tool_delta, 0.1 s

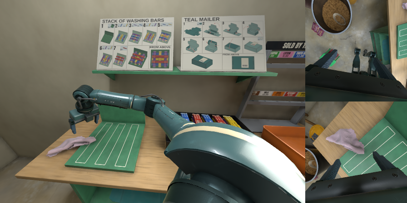R -353 353 428, -32 94 15, 57 7 82, 98. L -453 144 -53, 0 100 0, 57 0 82, 110. Base. Head -55 26. Camera 504, 0 44 90, 100 0 0

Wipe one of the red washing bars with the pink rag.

R524486519504510483500 B500500500
